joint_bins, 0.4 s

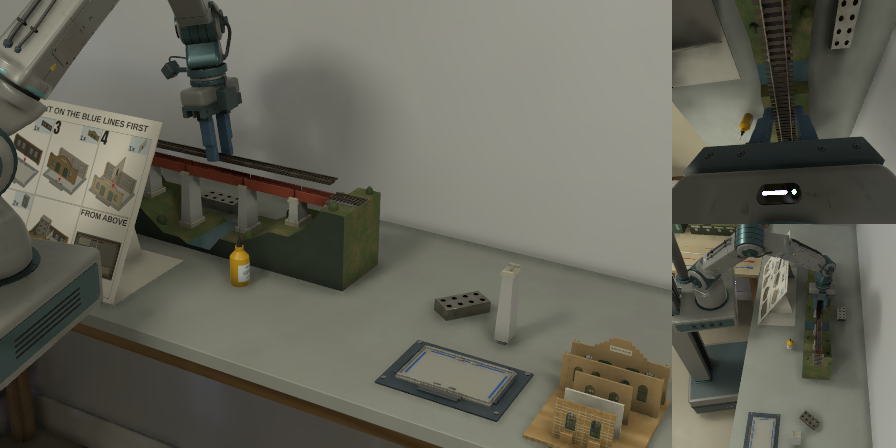R joints 40 39 38 101 -40 55 -60, 560 -145 170, -4 -15 -99, 98 -22 0, 31. Torso joints 582. Camera -1038 -855 788, 88 27 -40, 30 -95 2

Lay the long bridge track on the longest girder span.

127 129 127 128 127 127 129 59 128
